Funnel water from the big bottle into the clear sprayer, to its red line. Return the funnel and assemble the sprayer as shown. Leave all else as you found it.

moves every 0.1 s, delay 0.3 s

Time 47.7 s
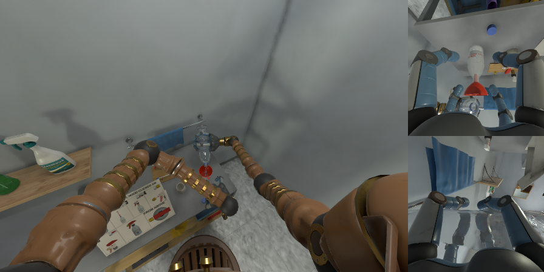C547 R484692407400500492506439421032t500466675i521496673m496517673r471501673e573658315 L513717333480581555453542422109t500564678i564500678m500436678r436500679e440618332

hold
hold
hold
R499498498501500500500
R499497498
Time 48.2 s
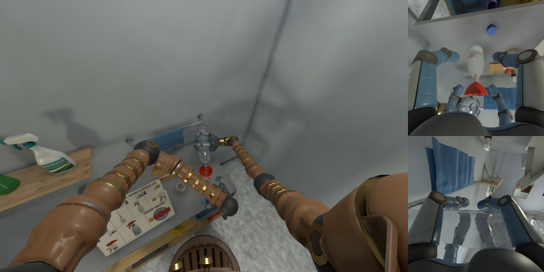C547 R484692407400500492506439421032t500466675i521496673m496517673r471501673e573658315 L513717333480581555453542422109t500564678i564500678m500436678r436500679e440618332

hold
R500498499500500499500
hold
hold
hold
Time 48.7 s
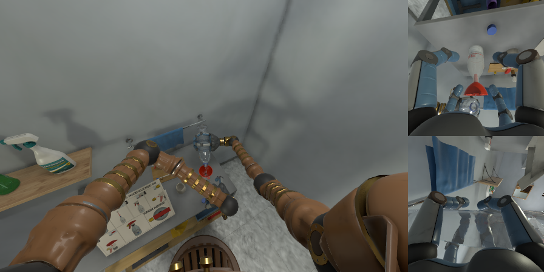C547 R484692407400500492506440420032t500466675i521496673m496517673r471501673e573658315 L513717333480581555453542422109t500564678i564500678m500436678r436500679e440618332

hold
hold
hold
hold
hold
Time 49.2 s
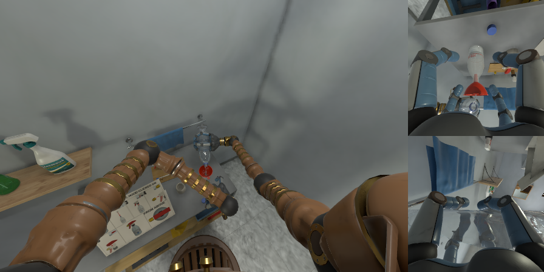C547 R484692407400500492506440420032t500466675i521496673m496517673r471501673e573658315 L513717333480581555453542422109t500564678i564500678m500436678r436500679e440618332

hold
hold
R499498498
hold
hold
